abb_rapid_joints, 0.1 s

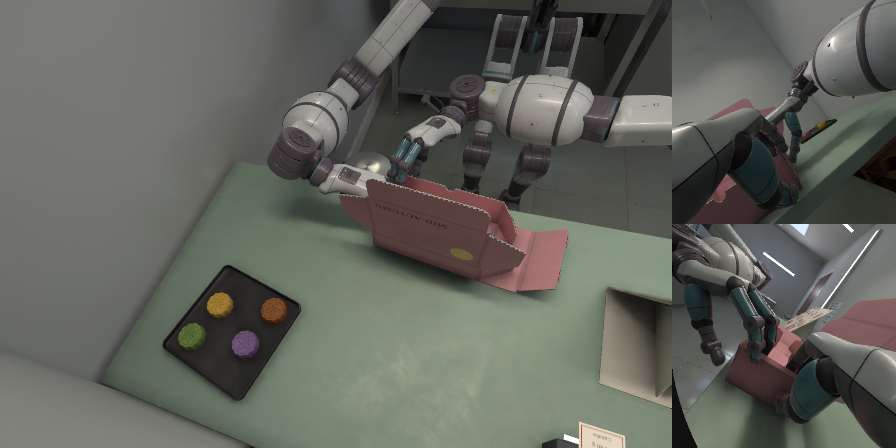R joints 70 36 -15 78 97 -93 -64, 775 -277 923, 3 37 -93, 11 92 37, 12, tips 22 42 152, 29 74 154, 6 74 154. L joints 103 12 -102 113 -13 -83 96, 671 -258 933, 66 -24 -71, -66 25 -71, 58, tips 22 -20 153, 31 -97 155, 5 -99 155. Torso joints 414. Base. Camera 1261 -118 1654, -49 -29 -82, -33 94 -14
T_ROB_R: MoveAbsJ [70.2,35.9,-15.3,78.2,97.4,-92.5,-63.8], vmax, fine, tool0;
T_ROB_R: g_MoveTo 12.0;
T_ROB_R: Set_thumb [21.5,41.8,152.2];
T_ROB_R: Set_index [29.3,73.9,154.3];
T_ROB_R: Set_middle [5.7,74.4,154.0];
T_ROB_L: MoveAbsJ [103.1,11.8,-101.9,113.1,-13.1,-83.1,96.1], vmax, fine, tool0;
T_ROB_L: g_MoveTo 57.6;
T_ROB_L: Set_thumb [21.7,-20.1,153.2];
T_ROB_L: Set_index [30.7,-97.2,154.8];
T_ROB_L: Set_middle [5.4,-99.0,155.2];
Set_torso [413.7];
Set_base [0.0,0.0,0.0];

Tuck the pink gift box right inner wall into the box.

T_ROB_R: MoveAbsJ [70.1,36.0,-15.1,78.5,97.6,-92.6,-63.7], vmax, fine, tool0;
T_ROB_R: g_MoveTo 0.0;
T_ROB_R: Set_thumb [23.4,57.5,147.2];
T_ROB_R: Set_index [29.2,63.9,151.0];
T_ROB_R: Set_middle [5.9,69.8,152.2];
T_ROB_L: MoveAbsJ [102.9,11.9,-101.3,112.5,-10.9,-82.7,95.9], vmax, fine, tool0;
T_ROB_L: g_MoveTo 50.0;
T_ROB_L: Set_thumb [21.3,-20.7,153.4];
T_ROB_L: Set_index [30.2,-95.0,154.7];
T_ROB_L: Set_middle [4.9,-85.2,153.3];
Set_base [0.0,0.1,0.0];
